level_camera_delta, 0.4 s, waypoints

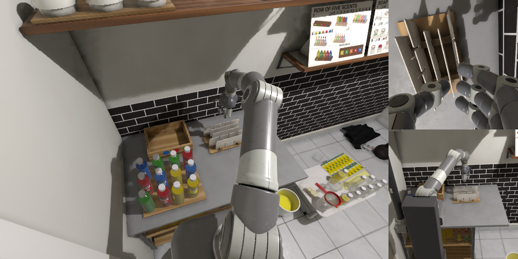R 198 808 824, -1 99 10, -8 -10 99, 9, tips 0 -17 176, 30 15 178, 0 15 178, -30 15 178. Base. Camera 1029, 0 76 65, 100 0 0

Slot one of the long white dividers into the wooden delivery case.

R477532526501471500499t500500500i500500500m500500500r500500500 B500500500
